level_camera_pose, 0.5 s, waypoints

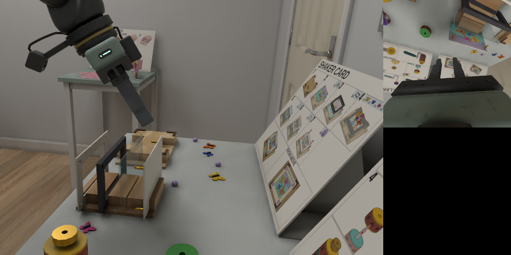R -70 144 475, 52 86 3, -27 13 96, 28. Base. Camera 342, 2 32 95, 100 -5 0
R483536369552586503473513596028 B500500500

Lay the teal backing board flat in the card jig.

R475547372564577493509501600028
